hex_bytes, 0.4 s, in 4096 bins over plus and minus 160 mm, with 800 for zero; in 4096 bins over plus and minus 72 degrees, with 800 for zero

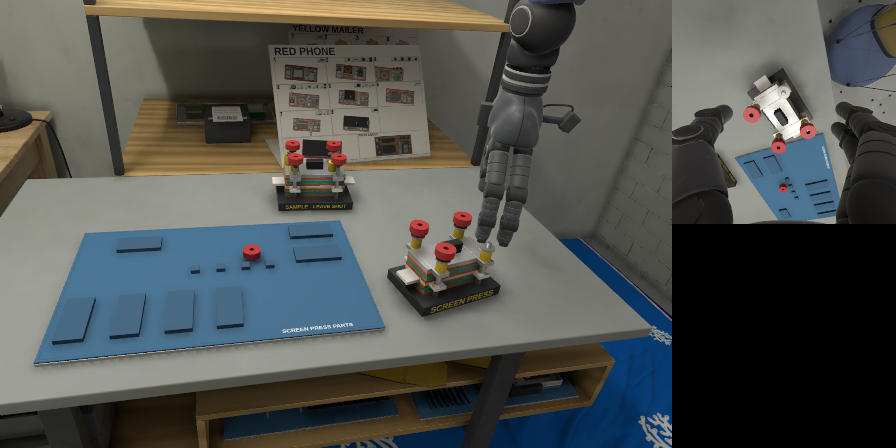R 264 345 654, 0 100 1, -18 0 -98, 137, tips 0 -81 177, 15 78 179, -15 79 178. Base. Camera 522, 4 52 85, 100 -7 0

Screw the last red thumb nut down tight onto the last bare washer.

3D48218088057FC57B46980086F7FC8007397FC8007237FC800800800
